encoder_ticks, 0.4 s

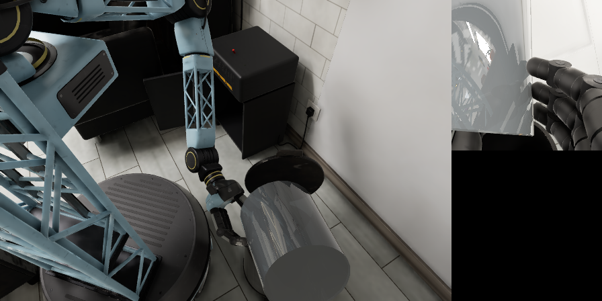R joints 15 105 -23 113 -75 46 -35, 46 -442 503, -69 -71 -12, -60 66 -46, 0, tips 0 -8 173, 30 8 176, 0 13 178, -30 15 178. Torso joints 415. Camera -209 -479 1196, 59 20 -78, 28 -96 -3
2213,3239,1781,3337,1197,2574,1654,0,0,-8,173,30,8,176,0,13,178,-30,15,178,415

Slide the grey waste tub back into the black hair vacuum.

2194,3179,1858,3393,1287,2631,1632,0,0,11,162,30,2,173,0,1,173,-30,4,175,415
